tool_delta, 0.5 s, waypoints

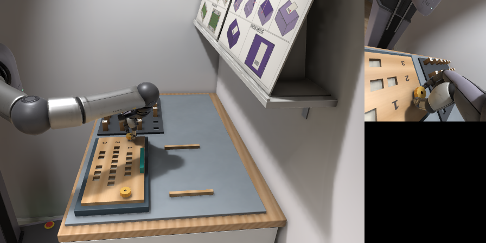R -159 494 832, 0 100 0, -59 0 81, 13, tips 13 21 104, 12 56 105, 6 37 53, -8 36 47. Base. Camera 552, 1 47 88, 100 -3 0

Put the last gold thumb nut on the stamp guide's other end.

R500500500500500500507t500495500i500505500m500500500r500499501 B500500500
